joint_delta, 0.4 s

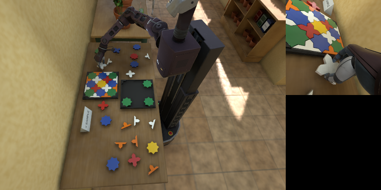R joints 66 74 -102 86 122 -26 -55, 449 -360 50, 0 0 -100, 77 64 0, 20, tips 13 17 105, 13 62 105, 5 38 54, -9 35 48, -18 35 44. Torso joints 739. Base. Camera 448 542 979, -21 -49 -85, -95 31 6

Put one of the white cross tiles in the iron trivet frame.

R547485438655406480483484t501517496i501484496m500500499r500500500l500500499 B500500500
